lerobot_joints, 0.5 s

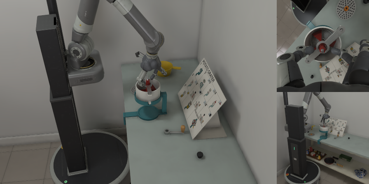R joints 30 13 -2 124 -11 60 -86, 395 -182 239, -10 13 -99, 82 58 0, 51, tips 0 -38 161, 30 118 163, 0 36 162, -30 120 161. Torso joints 783. Base. Camera 63 -1554 1212, 16 79 -60, 97 -22 -3
{"j1.pos": 29.6, "j2.pos": 13.4, "j3.pos": -1.7, "j4.pos": 124.2, "j5.pos": -10.9, "j6.pos": 59.9, "j7.pos": -86.3, "grip.pos": 33, "thumb_x.pos": 0.0, "thumb_y.pos": -38.4, "thumb_z.pos": 160.8, "index_x.pos": 30.3, "index_y.pos": 117.5, "index_z.pos": 162.8, "middle_x.pos": 0.0, "middle_y.pos": 35.8, "middle_z.pos": 162.3, "ring_x.pos": -30.3, "ring_y.pos": 120.0, "ring_z.pos": 161.2, "t1.pos": 782.9, "forward.pos": 0.0, "left.pos": 0.0, "turn_left.pos": 0.0}

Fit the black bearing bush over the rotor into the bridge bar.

{"j1.pos": 22.3, "j2.pos": 6.3, "j3.pos": 3.2, "j4.pos": 131.2, "j5.pos": -10.6, "j6.pos": 58.8, "j7.pos": -78.3, "grip.pos": 34, "thumb_x.pos": 0.0, "thumb_y.pos": -38.9, "thumb_z.pos": 160.6, "index_x.pos": 30.3, "index_y.pos": 124.0, "index_z.pos": 157.8, "middle_x.pos": 0.0, "middle_y.pos": 35.8, "middle_z.pos": 161.9, "ring_x.pos": -30.3, "ring_y.pos": 124.7, "ring_z.pos": 157.3, "t1.pos": 782.9, "forward.pos": 0.0, "left.pos": 0.0, "turn_left.pos": 0.0}
